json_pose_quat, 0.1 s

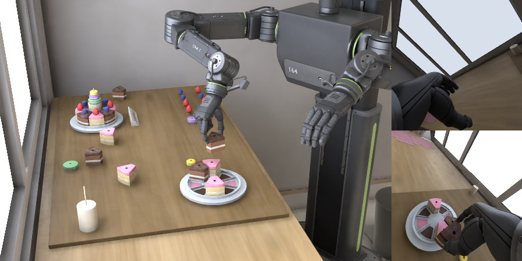R 498 -36 134, -7 18 -98, 100 4 -7, 26, tips 13 13 104, 13 65 105, 5 38 53, -9 35 47, -18 35 43. L 543 331 270, 37 2 -93, -93 -5 -37, 60, tips 13 -3 105, 17 -76 105, 4 -75 105, -10 -76 102, -23 -77 91. Base. Camera 1438 951 803, -60 -68 -43, -74 67 -1
{"right": {"position": [0.498, -0.036, 0.134], "rotation": [0.088, -0.693, -0.714, -0.038], "gripper": 0.026, "thumb": [0.013, 0.013, 0.104], "index": [0.013, 0.065, 0.105], "middle": [0.005, 0.038, 0.053], "ring": [-0.009, 0.035, 0.047], "little": [-0.018, 0.035, 0.043]}, "left": {"position": [0.543, 0.331, 0.270], "rotation": [0.137, -0.713, 0.675, -0.131], "gripper": 0.060, "thumb": [0.013, -0.003, 0.105], "index": [0.017, -0.076, 0.105], "middle": [0.004, -0.075, 0.105], "ring": [-0.010, -0.076, 0.102], "little": [-0.023, -0.077, 0.091]}, "base": [0.000, 0.000, 0.000]}

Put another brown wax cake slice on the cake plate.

{"right": {"position": [0.495, 0.008, 0.119], "rotation": [0.090, -0.671, -0.736, -0.024], "gripper": 0.011, "thumb": [0.014, 0.028, 0.102], "index": [0.014, 0.050, 0.102]}, "left": {"position": [0.544, 0.332, 0.271], "rotation": [0.137, -0.712, 0.676, -0.131]}}
